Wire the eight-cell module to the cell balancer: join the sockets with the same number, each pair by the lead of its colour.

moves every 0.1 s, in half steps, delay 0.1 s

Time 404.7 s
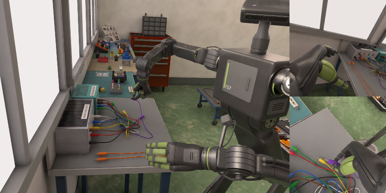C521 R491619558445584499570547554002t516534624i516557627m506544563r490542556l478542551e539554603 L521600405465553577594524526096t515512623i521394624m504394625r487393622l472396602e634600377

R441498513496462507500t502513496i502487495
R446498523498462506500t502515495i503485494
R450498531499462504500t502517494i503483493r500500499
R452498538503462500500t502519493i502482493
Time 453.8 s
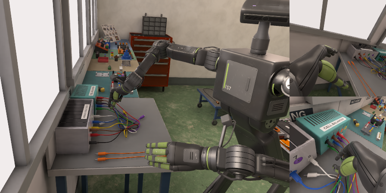C521 R460630546466593484458500591005t514532624i516561626m506543574r490540566l479540559e526556589 L521600405465553577594524526096t515512623i521394624m504394625r487393622l472396602e634600377

R501532493500498500500
R504534495
R503530490
R504520474
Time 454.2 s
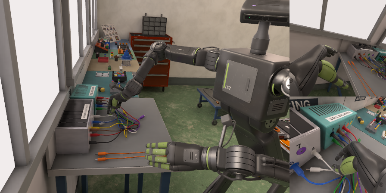C521 R459638543467593483455500589004t515533625i516561626m506543574r490540566l479539559e523558584 L521600405465553577594524526096t515512623i521394624m504394625r487393622l472396602e634600377

R504512464
R504510474i500499500
R503510490
hold
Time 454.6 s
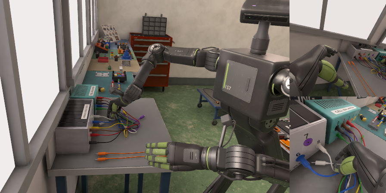C521 R460642537467593483455500589003t515534625i516561626m506543574r490540566l478539559e520560579 L521600405465553577594524526096t515512623i521394624m504394625r487393622l472396602e634600377

Rt499499500
hold
hold
R501506498t499504500i500493500
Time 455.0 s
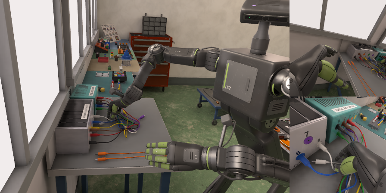C521 R460643537467593483455500589002t515534624i516560626m506543574r490540566l478539559e520560579 L521600405465553577594524526096t515512623i521394624m504394625r487393622l472396602e634600377

R501512498499498502500i501493500
R503510500t500505500i501492499
Rt500505500i501492498
Ri501493498
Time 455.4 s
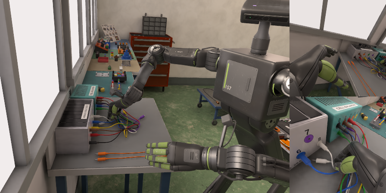C521 R460644537466592482454500589000t516538624i516554626m506543574r490540566l478539559e520561579 L521600405465553577594524526096t515512623i521394624m504394625r487393622l472396602e634600377

R500504503t499505500
Rt499506500i500497500
Rt500509497i501491497r500500499
R502504510501506498500t501517493i503483493m500500497r500500497l501501498
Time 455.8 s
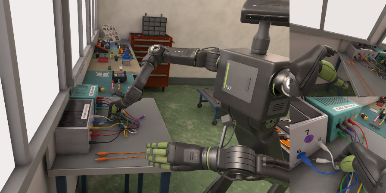C521 R460644536466592482454500589000t515540626i516553626m506543574r490540566l478539559e520561579 L521600405465553577594524526096t515512623i521394624m504394625r487393622l472396602e634600377

R504504517501512498500t502523490i504478490
R506504524500522500500t502526490i504480490m500500497r500500497l501501497
R509504529502530501500m500500497r500500497
R512504529502534501500m500500497l500500498
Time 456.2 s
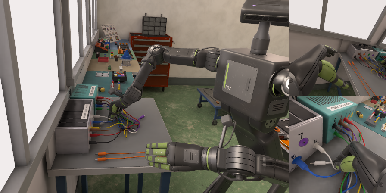C521 R460644539464592486464501593000t515539626i517547624m506543571r490540563l479540557e520561578 L521600405465553577594524526096t515512623i521394624m504394625r487393622l472396602e634600377

R513504525502534501500m500500497r500500497l500500498
R512504520502534501500m500500497l500500498
R513504519502536501500m500500497r500500497l500501498
R513504516500536503500m500500497l500501498
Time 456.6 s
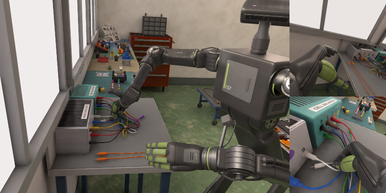C521 R462644544461592495488500599000t515540626i517548625m506543567r490540560l479540554e519563576 L521600405465553577594524526096t515512623i521394624m504394625r487393622l472396602e634600377

R514504512500532503500r500501498l500501498e490504475
R512504510502526501500m500501498r499501498l500501498
R511504509500518500500
R509504508500510500500m500501499r499501499
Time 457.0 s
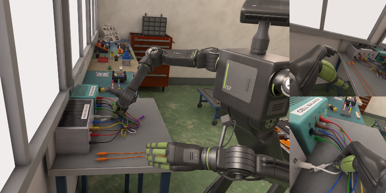C521 R463644546459591503509500600000t515540626i517548625m506544564r490541557l478541552e517563572 L521600405465553577594524526096t515512623i521394624m504394625r487393622l472396602e634600377

hold
Rm501501499r500502499
R505504504501502498500
hold
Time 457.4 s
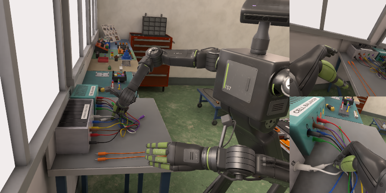C521 R463644546459591504511501599000t515540626i517548625m506545563r490543556l478542551e517564572 L521600405465553577594524526096t515512623i521394624m504394625r487393622l472396602e634600377

hold
hold
hold
hold
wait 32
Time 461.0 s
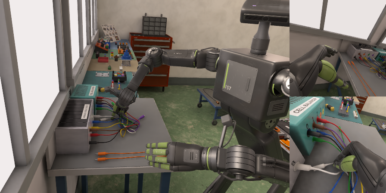C521 R463644546459591504512501599000t515540626i517548625m507545563r490543556l478542551e517564572 L521600405465553577594524526096t515512623i521394624m504394625r487393622l472396602e634600377

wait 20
R504498501i504481491
R501494498t502516494i502489495m500499503r500499502l500500501
R497494497500494500500t502501498i500504500m500499506r500498506l501499503
R493496496500484503500t502492499i499512500m500498509r500499506l501498507
R485496495500474503500t501491499i498512500m500500507r500499504l500499504
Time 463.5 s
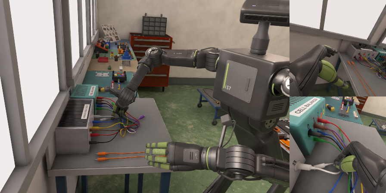C521 R463643545460591504510500600000t514540625i517550625m507544565r490542558l478541552e517563571 L521600405465553577594524526096t515512623i521394624m504394625r487393622l472396602e634600377

R478496495499466504500r500500502
R477498493499462504500t500496500m499500504r500500502l500500502
R477498493499462504500m499500502r500500502
R477498493499462504500r500500502
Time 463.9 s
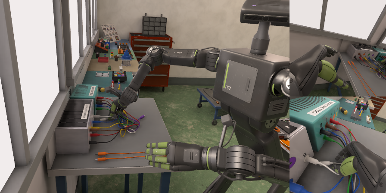C521 R459643544458590494487500599006t515532624i515562625m507544573r490541563l478540557e518562575 L521600405465553577594524526096t515512623i521394624m504394625r487393622l472396602e634600377

R477498493499462504500r500499502
R481498494500470503500l500499501
R488496495500480503500
Rr500500501l501499501
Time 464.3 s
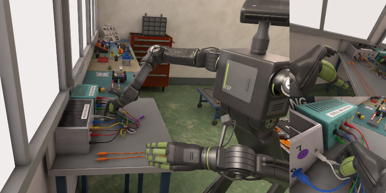C521 R454643542459589483461500592007t515531624i515562625m506544574r490540565l478540559e520562579 L521600405465553577594524526096t515512623i521394624m504394625r487393622l472396602e634600377

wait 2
R500498500
R500500500t500504500i500496500
R501506498498500499500
R503512497t501504500
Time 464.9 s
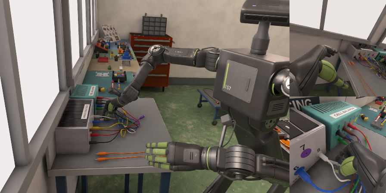C521 R453643541458589481458500591006t514532624i515562625m506544574r490540566l479539560e521562580 L521600405465553577594524526096t515512623i521394624m504394625r487393622l472396602e634600377

Rt501499500i501496500
R503506500t501504499i501496499
Rt501512496i502487495m500500497r500500497l500501498
Rt502521492i503480491l501500497
